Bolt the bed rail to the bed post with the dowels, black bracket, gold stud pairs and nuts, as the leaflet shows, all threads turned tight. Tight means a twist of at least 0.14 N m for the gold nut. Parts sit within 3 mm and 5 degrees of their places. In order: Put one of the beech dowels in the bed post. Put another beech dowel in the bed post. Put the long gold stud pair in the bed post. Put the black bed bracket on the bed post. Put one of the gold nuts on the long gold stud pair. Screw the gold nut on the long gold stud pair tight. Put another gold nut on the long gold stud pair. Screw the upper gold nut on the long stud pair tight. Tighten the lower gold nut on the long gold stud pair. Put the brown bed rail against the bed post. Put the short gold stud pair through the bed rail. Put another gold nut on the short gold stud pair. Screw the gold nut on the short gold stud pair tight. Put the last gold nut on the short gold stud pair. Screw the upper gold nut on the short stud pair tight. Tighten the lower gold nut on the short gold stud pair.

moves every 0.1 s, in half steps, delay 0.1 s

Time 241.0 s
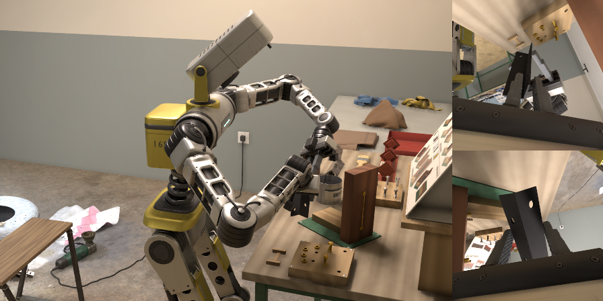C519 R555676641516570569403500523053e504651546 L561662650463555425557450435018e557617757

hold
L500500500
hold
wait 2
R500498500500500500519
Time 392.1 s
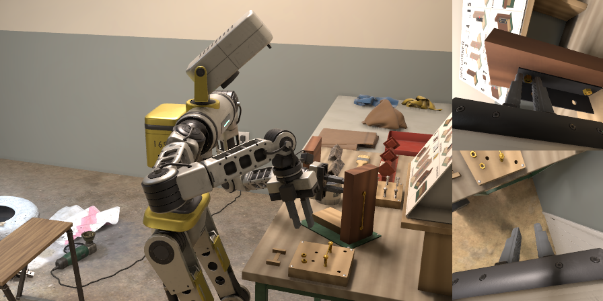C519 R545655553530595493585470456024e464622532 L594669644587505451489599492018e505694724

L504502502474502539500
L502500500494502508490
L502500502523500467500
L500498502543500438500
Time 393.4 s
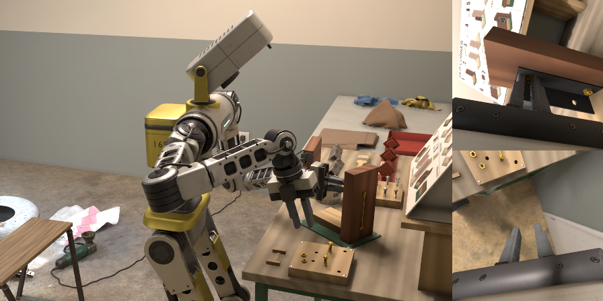C519 R545655553530595493585470456024e464622532 L594669644587498451504600502012e505694725

L500498500547500434500
L498500500532500459500
L498500500511498488510
L498500498483498523506
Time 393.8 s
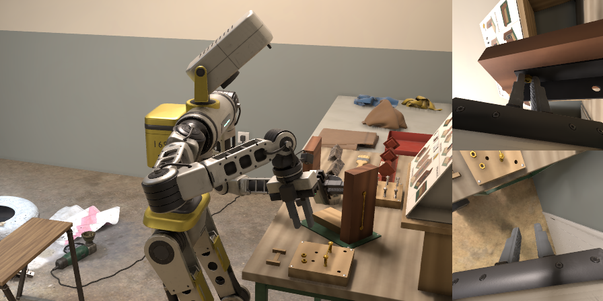C519 R545655553530595493585470456024e464622532 L594669644583479447540587529015e497695721

L496502498462498554500
L496504498447500578500
L498502498440502589500
L500502498441502585500
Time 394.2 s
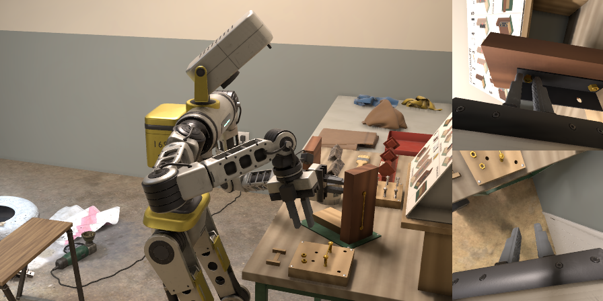C519 R545655553530595493585470456024e464622532 L594669644587500451500600499018e503694724

L504502502451500570500
L504502500472500543500
L502502500493500512491e502500490
L500500502517500477500
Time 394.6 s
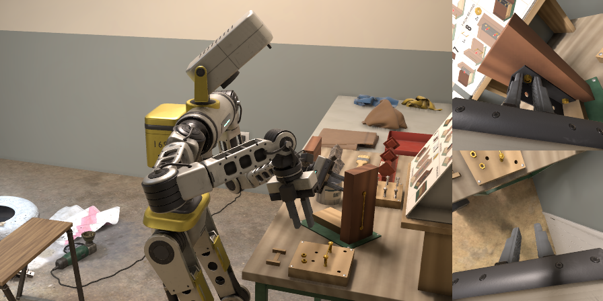C519 R545655553530595493585470456024e464622532 L594669644583521448459587471018e509694721

L500500502538500446500
L502498502553500424496
L502498502562500411496
L500498502561500415500
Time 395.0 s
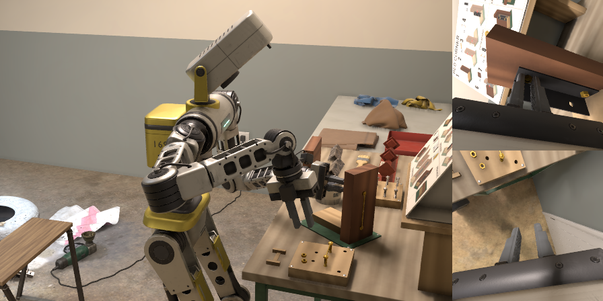C519 R545655553530595493585470456024e464622532 L594669644587500451500600499012e505694724

L500498502551500430500
L498500502532500459500
L498500500511500488510
L498500500485498523506
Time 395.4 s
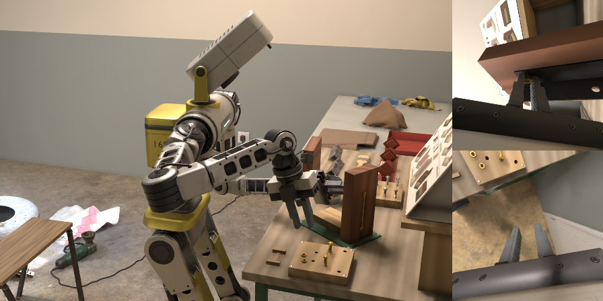C519 R545655553530595493585470456024e464622532 L594669644583479448540587528012e497695721

L496500498462498554500
L496504496447500576500
L496502496440500589500
L500502500443500584500
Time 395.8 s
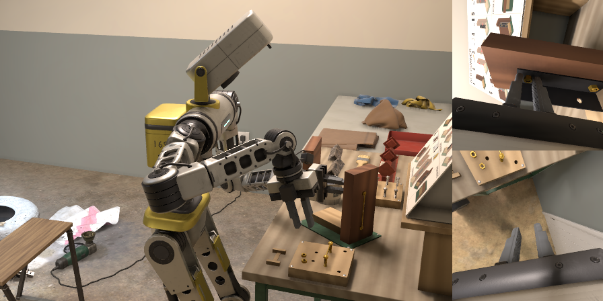C519 R545655553530595493585470456024e464622532 L594669644587500451500600499018e503694724

L504502502451502570500
L504502502470502543500
L502502500493500512491
L502500502517500477500
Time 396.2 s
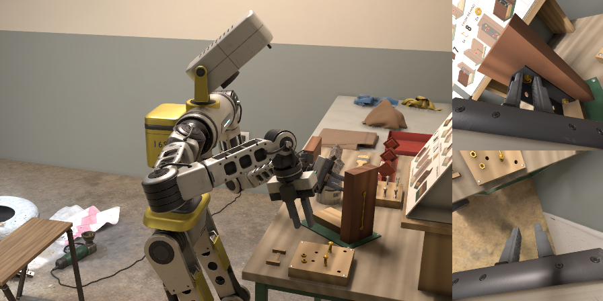C519 R545655553530595493585470456024e464622532 L594669644582521447459587471018e509694721

L502500502538500446500
L502500502553500424500
L500498500560500411500
L498496498559500415500
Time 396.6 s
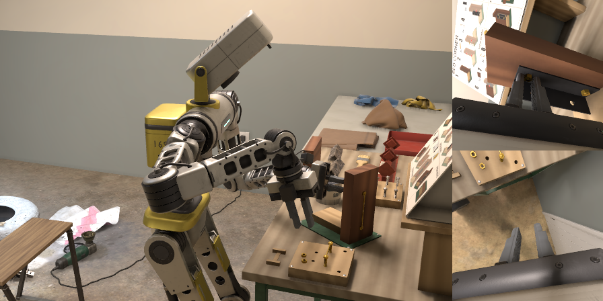C519 R545655553530595493585470456024e464622532 L595669645587500451500600500014e506694725

L496498498549500430500e443508468
L496502498530502459500
L496502498510502490510
L496502498485500525505
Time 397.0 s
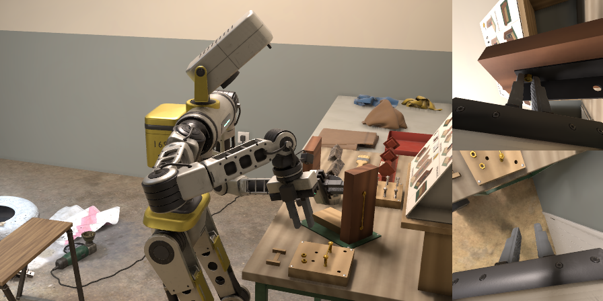C519 R545655553530595493585470456024e464622532 L595669644583479448540587529017e496695720

L498502500462498554500
L498502496447500576500
L496500496440500589500
L500500498443500584500
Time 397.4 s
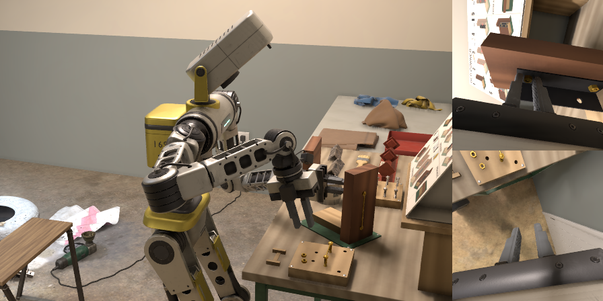C519 R545655553530595493585470456024e464622532 L594669644587500451500600499018e503694724

L504504502451500570500
L504502502470502543500
L502500502493502512490
L502500502521500471500
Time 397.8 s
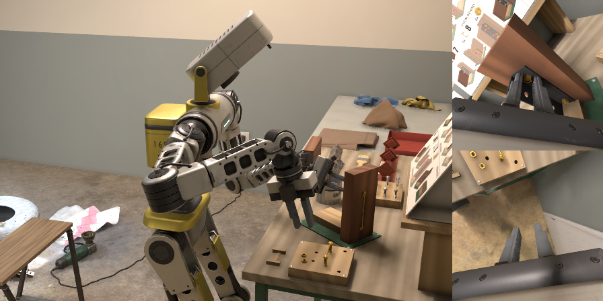C519 R545655553530595493585470456024e464622532 L594669644582521447459587471018e509694721

L502500502541500438500
L500500500536500450500
L500500500515500479494
hold
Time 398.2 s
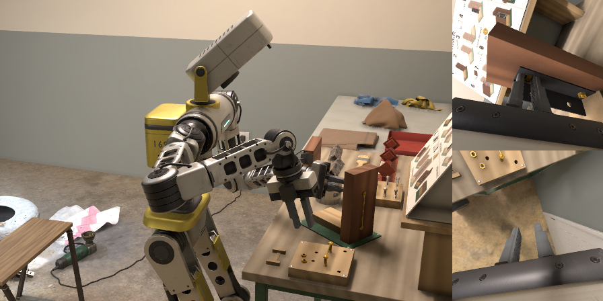C519 R545655553530595493585470456024e464622532 L594669644587506451488599492013e507694724

hold
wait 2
L498500498487500519510
L496500496474500539505
L500498498468500545500
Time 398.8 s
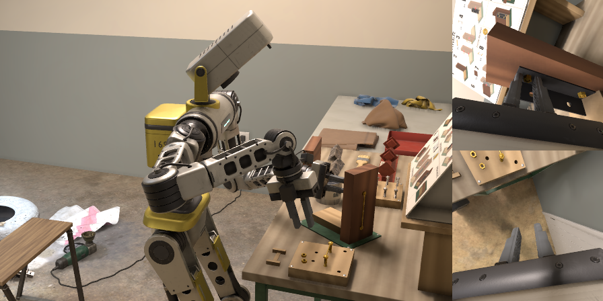C519 R545655553530595493585470456024e464622532 L594669644586509450484598488023e507694724

L502500500470500543500
L502502502481500527500
L500500500494500510489e500502490
L500500500
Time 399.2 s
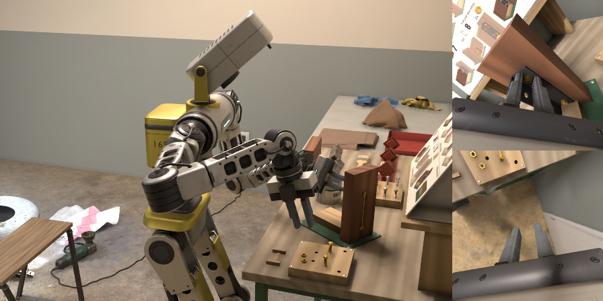C519 R545655553530595493585470456024e464622532 L594669644582522447457585469018e509694721

hold
hold
L502500500525500465500
L502500500545500434500
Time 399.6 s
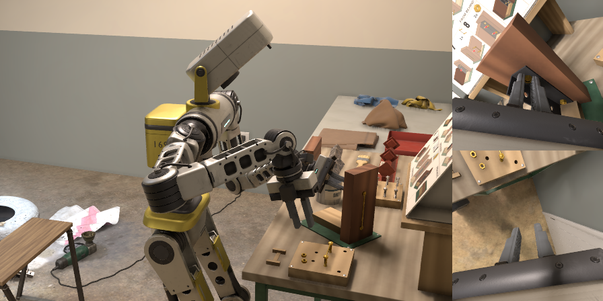C519 R545655553530595493585470456024e464622532 L594669644582523447457585469012e509694720

L500500498536500450500
L500500498513500483500
hold
hold
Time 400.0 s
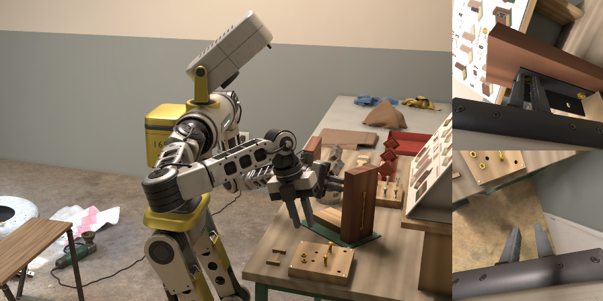C519 R545655553530595493585470456024e464622532 L594669644587507451486599490012e506694723

L502500500521500469500
L502498500543500438500
L502498500551500428500
L502498500549500432500
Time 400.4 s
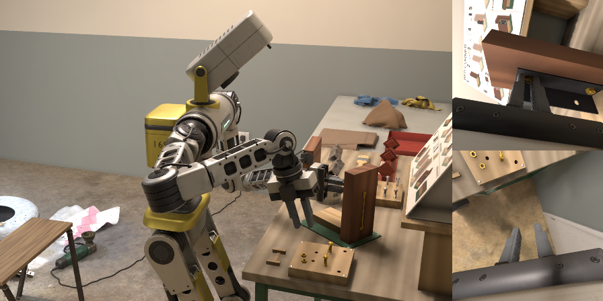C519 R545655553530595493585470456024e464622532 L594669644587495451509599506012e503694724

L500500498534500455500
L500500498513500483510
L500500498485500521506
L500500498462498554500
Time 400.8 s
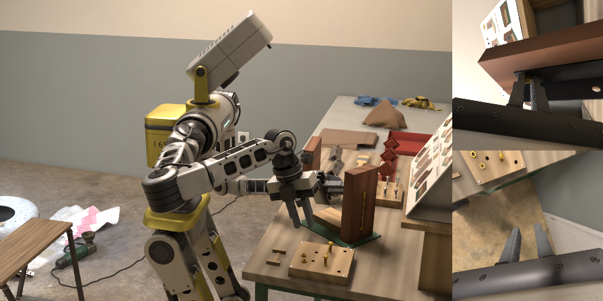C519 R545655553530595493585470456024e464622532 L594669644582479447541587529021e497695720

L498502498451500572500
L494502496447500578500
L498502498447500578500
L504502502447500576500
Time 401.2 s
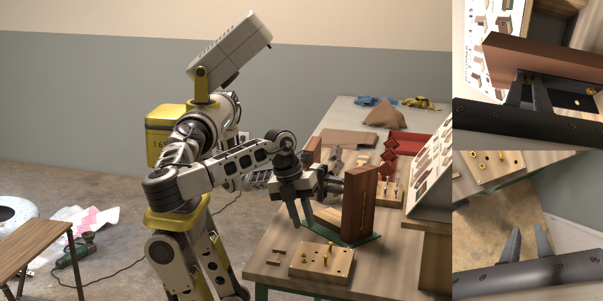C519 R545655553530595493585470456024e464622532 L594669644587502451496600497018e505694724

L504502502462502554500
L500500500485502523489
L500500500
L500500500500500500500
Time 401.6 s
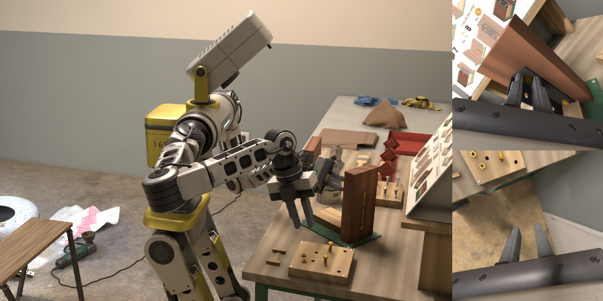C519 R545655553530595493585470456024e464622532 L594669644582521447459587471012e509694721

hold
hold
L502500500515500479500
L502500502536500448500
L502500502549500430500
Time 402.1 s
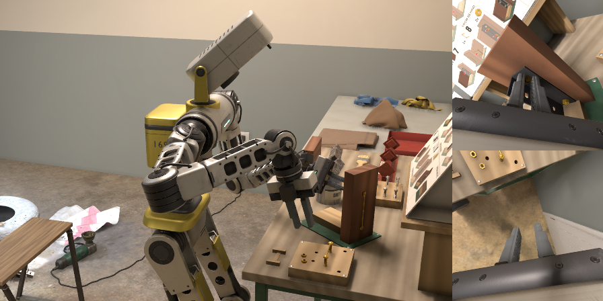C519 R545655553530595493585470456024e464622532 L594669644583519448464590475012e509694722

L502500502551498428500
L502500500536500450500
L502500500515500479500
hold
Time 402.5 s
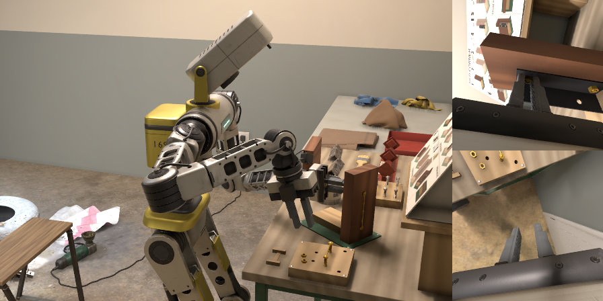C519 R545655553530595493585470456024e464622532 L594669644587495450509599506012e504694725

hold
L502498502519498473500
L502496502540498444500e457506476
L502498500538500448500
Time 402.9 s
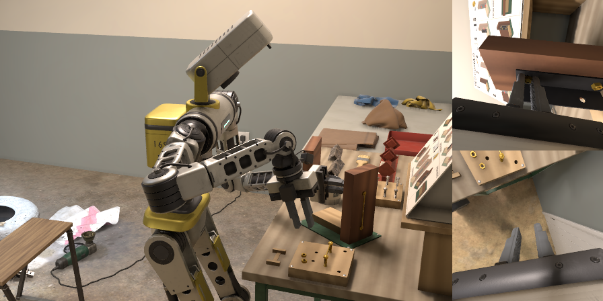C519 R545655553530595493585470456024e464622532 L594669644586490450519597513012e503694725

L502500500519500475500
L500498500492498508510
L500498500468498543506
L498500498453498566500
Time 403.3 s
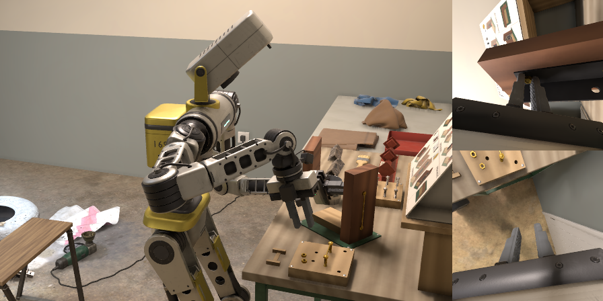C519 R545655553530595493585470456024e464622532 L594669644583481448537589526018e498695721

L496504496449500576500
L496502496447500578500
L502502500447502578500
L504502502457502562500
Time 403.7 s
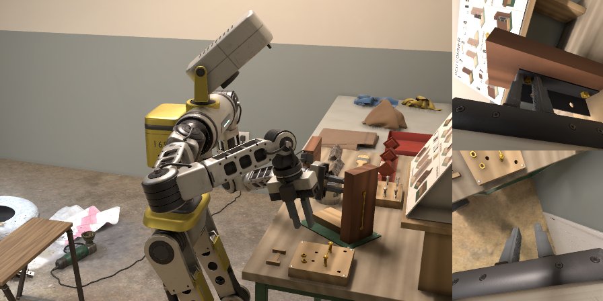C519 R545655553530595493585470456024e464622532 L594669643587507451486598489018e506694723

L504500502479500531500
L502502500494500510489
L500500500
hold
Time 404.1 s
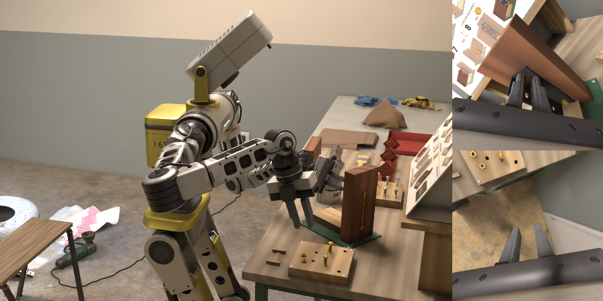C519 R545655553530595493585470456024e464622532 L594669644582521447459586471012e509694721

hold
L502500500511500484500
L502500500532500455500
L500500500538500446500
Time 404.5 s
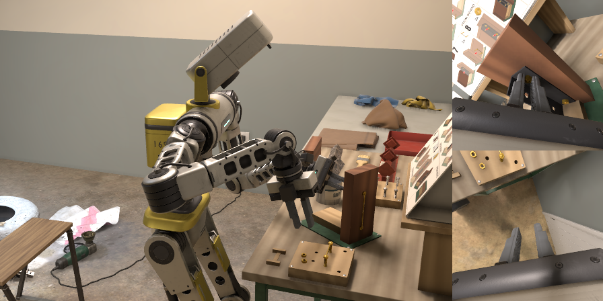C519 R545655553530595493585470456024e464622532 L594669644583520448462589473012e509694721

L500500500523500469500
hold
hold
L502500500521500469500
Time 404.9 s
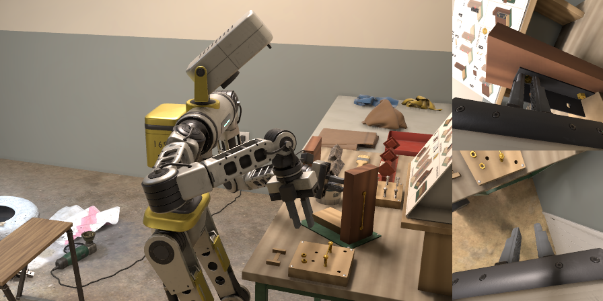C519 R545655553530595493585470456024e464622532 L594669644587507451486598490012e507694724

L502498502543500436500
L502496502553500426500
L502496500549500430500e449506468
L500500500532500455500
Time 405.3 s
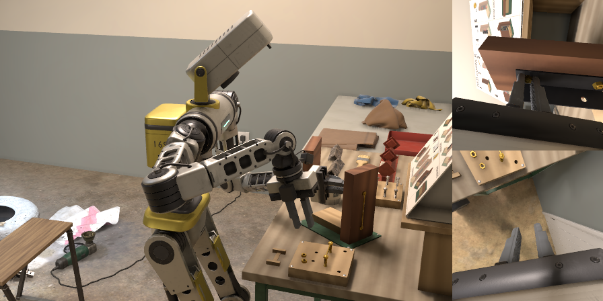C519 R545655553530595493585470456024e464622532 L594669644586488450522596515012e502694724

L500500500511498488510
L500498500483498527506
L498500498458498558500
L496504496449500574500
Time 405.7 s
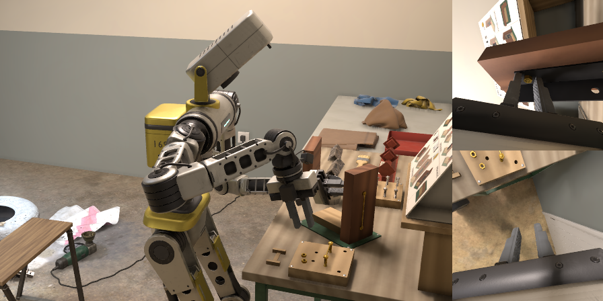C519 R545655553530595493585470456024e464621532 L594668644584482449534591523018e499695722

L496502496447500578500
L500502500447500578500
L504504502449500574500
L504502500466502547500
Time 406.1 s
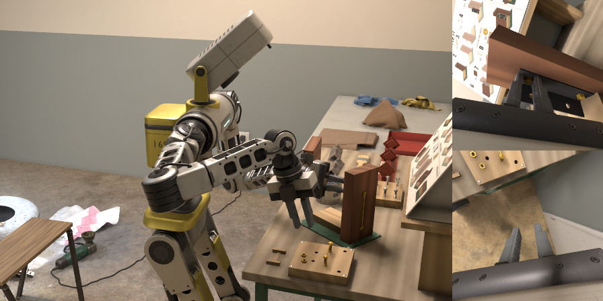C519 R545655553530595493585470456024e464622532 L594669644586511450479597485018e506694722

L502500500487500519489
hold
hold
hold
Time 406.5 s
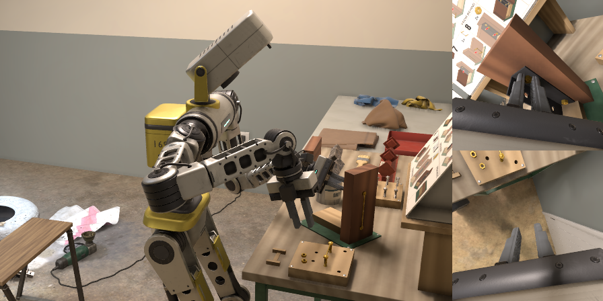C519 R545655553530595493585470456024e464622532 L594669644583521448459586470012e509694720

L502500500504500496500
L502500500519500473500
L502500500538500444500
L502500500549500430500
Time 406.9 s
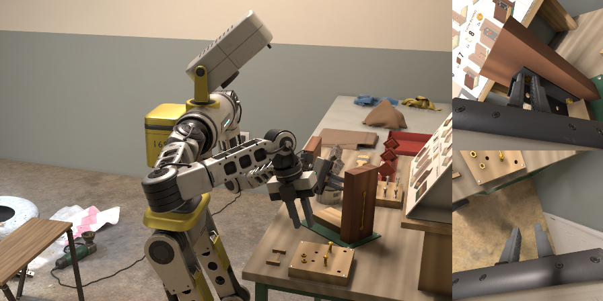C519 R545655553530595493585470456024e464622532 L594669644585515449472594479012e508694721

L502498502551500430500
L502500500534500455500
hold
hold
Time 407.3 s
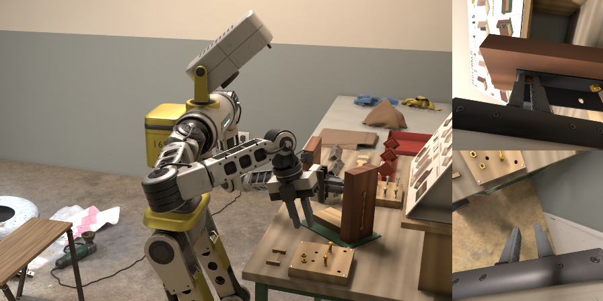C519 R545655553530595493585470456024e464622532 L594669644587494451511599508012e504694725

hold
L502498502521500471500e482504491
L502496502542500440500
L502498500536500448500
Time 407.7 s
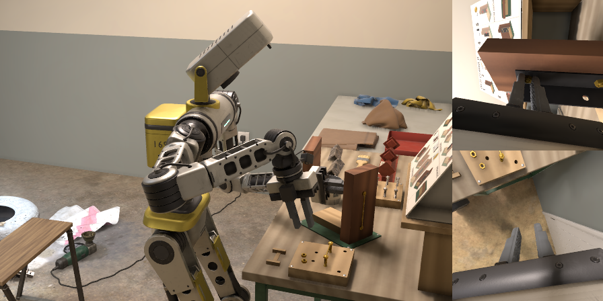C519 R545655553530595493585470456024e464622532 L594669644585486449526595518012e502694724

L502500500515498479510
L502498500487498519506
L498500498462498554500
L498502498449500574500
